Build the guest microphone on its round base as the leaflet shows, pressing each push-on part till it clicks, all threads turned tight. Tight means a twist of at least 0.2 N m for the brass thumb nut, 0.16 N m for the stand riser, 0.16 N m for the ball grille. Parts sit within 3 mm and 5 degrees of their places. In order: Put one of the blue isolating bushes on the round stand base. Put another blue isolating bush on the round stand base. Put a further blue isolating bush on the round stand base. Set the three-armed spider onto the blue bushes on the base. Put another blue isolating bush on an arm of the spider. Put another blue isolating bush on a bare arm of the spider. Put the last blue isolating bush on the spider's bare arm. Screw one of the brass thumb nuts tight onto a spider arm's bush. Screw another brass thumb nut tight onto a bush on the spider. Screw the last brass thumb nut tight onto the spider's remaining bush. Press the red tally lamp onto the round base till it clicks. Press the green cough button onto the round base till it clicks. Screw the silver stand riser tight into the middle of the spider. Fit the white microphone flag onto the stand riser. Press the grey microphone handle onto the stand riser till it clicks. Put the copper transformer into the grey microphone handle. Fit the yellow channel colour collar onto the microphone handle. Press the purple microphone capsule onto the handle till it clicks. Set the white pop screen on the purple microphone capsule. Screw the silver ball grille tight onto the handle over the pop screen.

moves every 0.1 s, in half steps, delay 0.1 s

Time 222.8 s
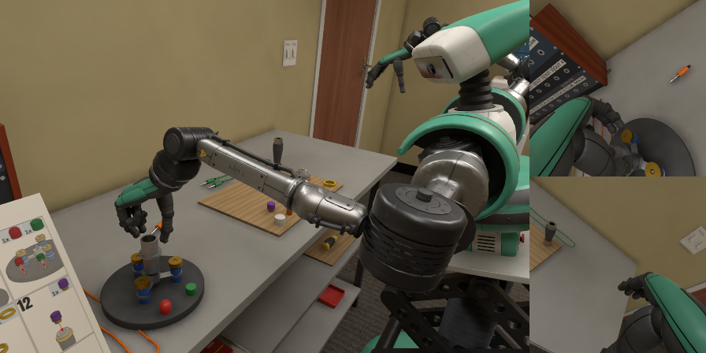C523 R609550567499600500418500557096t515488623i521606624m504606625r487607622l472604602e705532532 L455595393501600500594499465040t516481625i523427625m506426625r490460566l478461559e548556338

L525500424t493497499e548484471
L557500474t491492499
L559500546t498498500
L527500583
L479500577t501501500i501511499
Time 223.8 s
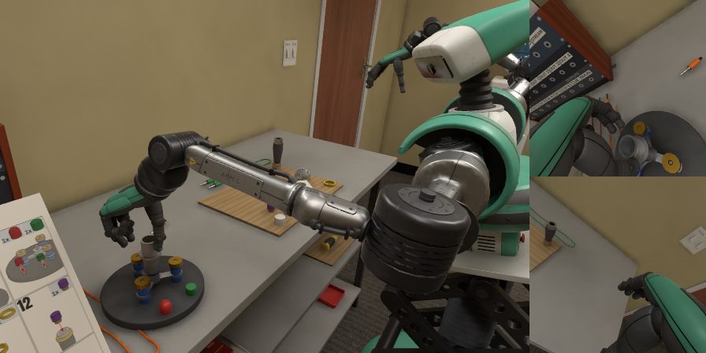C523 R609550566499600500418500557096t515488623i521606624m504606625r487607622l472604602e705532532 L454595384501600500594499465043t518484625i524426625m506426625r490460566l478461559e549556338

L559500546t498498500
L527500583t500499500
L479502575i501511499
L447500525
L443498453i500501500
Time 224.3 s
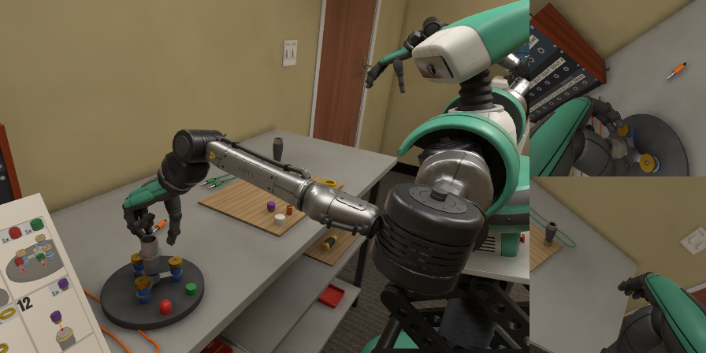C523 R609550566499600500418500557096t515488623i521606624m504606625r487607622l472604602e705532532 L458595394500600500594500465040t514481624i524426625m506425625r490460566l478461559e551554336

L475500419i500499500
L525500424
L557500476t492493499e554480471
L559500546t498498500
L530500570t500499500
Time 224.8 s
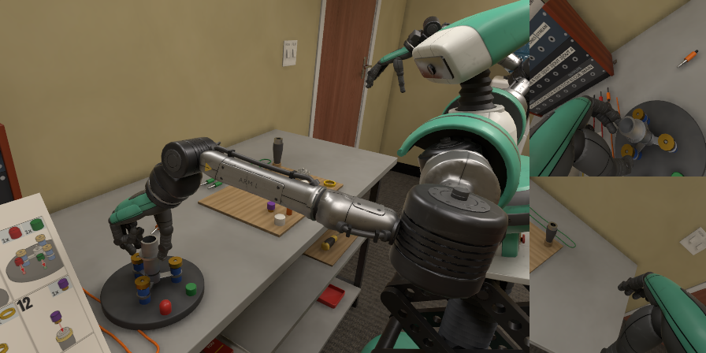C523 R608550566499600500418499557096t515488623i521606624m504606625r487607622l472604602e705532532 L460595383500600500594500466043t514481624i523420626m506426625r490460566l478461559e555552334

L490502537t501500500i501511500
L470500498
L475498486i500501500m501505499
Lm501501500
Li500499500
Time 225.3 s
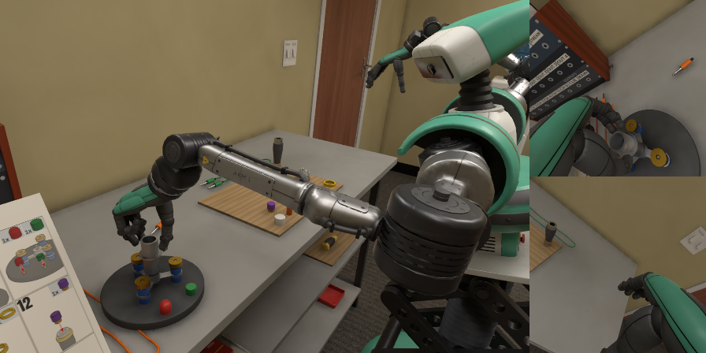C523 R608550566499600500418499557096t515488623i521606624m504606625r487607622l472604602e705532532 L457596388501600500594499465039t515480624i524427625m506426625r490460566l478461559e552554336

Lm500499500
hold
L502500496
L508500471
L517498453
